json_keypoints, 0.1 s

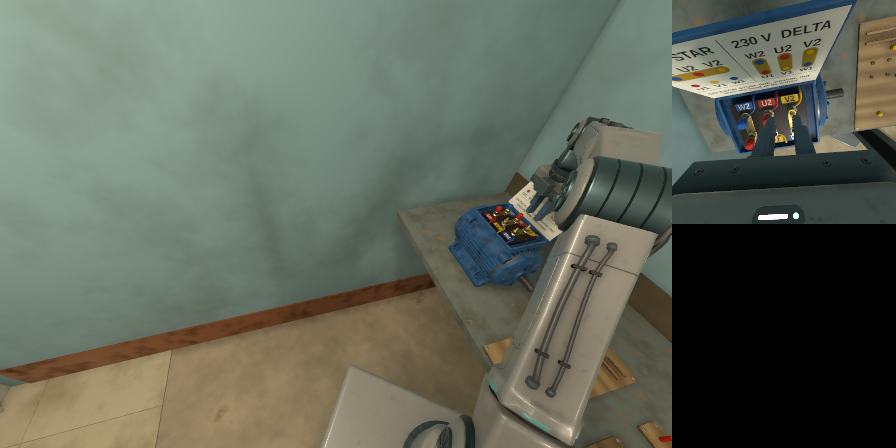R 684 -127 251, 0 0 -100, -86 -52 0, 21. Base. Camera -2 181 750, 64 26 -73, 38 -92 0
{"arm": {"points": [684.0, -127.3, 370.8, 702.0, -116.7, 250.9, 666.8, -138.0, 250.7]}, "base": [0.0, 0.0, 0.000]}

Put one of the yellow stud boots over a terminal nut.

{"arm": {"points": [646.6, -166.8, 380.7, 664.4, -156.1, 260.7, 629.2, -177.4, 260.6]}}
